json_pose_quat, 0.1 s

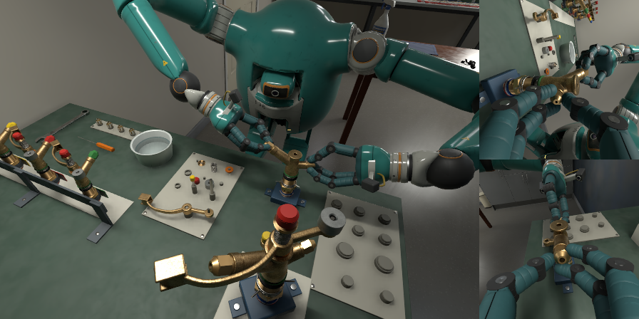R 439 62 164, 3 90 -43, 100 -6 -6, 5, tips 0 -13 145, 12 16 146, -12 1 143. L 446 185 150, -3 -94 -34, -24 -33 91, 2, tips 0 11 146, 12 -11 146, -12 -5 147. Base. Camera 881 174 537, -67 -27 -69, -39 92 2
{"right": {"position": [0.439, 0.062, 0.164], "rotation": [0.385, -0.627, -0.566, -0.372], "gripper": 0.005, "thumb": [0.000, -0.013, 0.145], "index": [0.012, 0.016, 0.146], "middle": [-0.012, 0.001, 0.143]}, "left": {"position": [0.446, 0.185, 0.150], "rotation": [0.570, 0.812, -0.108, 0.057], "gripper": 0.002, "thumb": [0.000, 0.011, 0.146], "index": [0.012, -0.011, 0.146], "middle": [-0.012, -0.005, 0.147]}, "base": [0.000, 0.000, 0.000]}

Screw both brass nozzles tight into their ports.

{"right": {"position": [0.440, 0.068, 0.172], "rotation": [0.387, -0.625, -0.561, -0.381], "gripper": 0.000, "thumb": [0.000, 0.000, 0.139], "index": [0.012, 0.006, 0.143], "middle": [-0.012, -0.002, 0.142]}, "left": {"position": [0.447, 0.186, 0.149], "rotation": [0.570, 0.812, -0.112, 0.054], "gripper": 0.000, "thumb": [0.000, -0.005, 0.139], "index": [0.012, 0.001, 0.141], "middle": [-0.012, 0.001, 0.144]}}
